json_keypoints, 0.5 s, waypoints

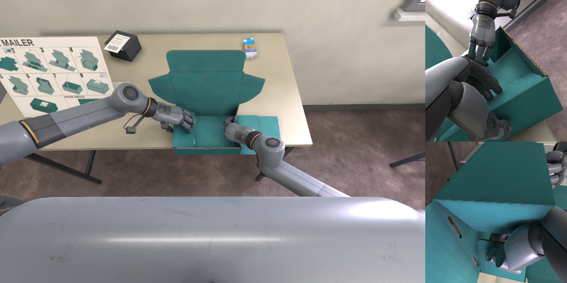R 476 -82 838, 81 -4 -59, 10 99 8, 0, tips 16 36 123, 24 50 125, 6 50 123, -13 50 120. L 442 123 866, 1 -14 -99, -3 99 -14, 44, tips 17 -17 123, 26 -77 125, 6 -77 125, -15 -77 121. Base. Head 0 65. Camera 109 0 1484, 42 0 -91, 0 -100 0
{"right": {"points": [379.0, -77.9, 908.8, 475.1, -92.2, 837.6, 477.2, -72.3, 839.3], "thumb": [16.2, 36.1, 123.2], "index": [23.7, 49.8, 124.7], "middle": [5.6, 50.2, 123.1], "ring": [-12.8, 49.7, 120.0]}, "left": {"points": [440.5, 140.6, 984.9, 440.8, 154.9, 861.6, 442.5, 91.8, 870.7], "thumb": [16.8, -16.6, 123.3], "index": [26.3, -76.9, 125.0], "middle": [5.6, -76.8, 124.6], "ring": [-15.2, -76.7, 121.3]}, "base": [0.0, 0.0, 0.000], "head": [-0.001, 1.141]}

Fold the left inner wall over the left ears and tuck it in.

{"right": {"points": [378.3, -77.0, 907.0, 475.2, -90.9, 836.9, 477.2, -71.1, 838.6], "thumb": [20.7, 62.5, 111.2], "index": [22.7, 34.9, 118.7], "middle": [5.6, 44.4, 120.1], "ring": [-12.8, 43.7, 117.0]}, "left": {"points": [445.9, 124.5, 963.8, 453.0, 152.2, 843.3, 454.4, 90.5, 845.0], "thumb": [16.8, -17.7, 123.3], "index": [26.4, -76.8, 125.0], "middle": [5.6, -74.6, 124.7], "ring": [-15.7, -76.8, 121.4]}}
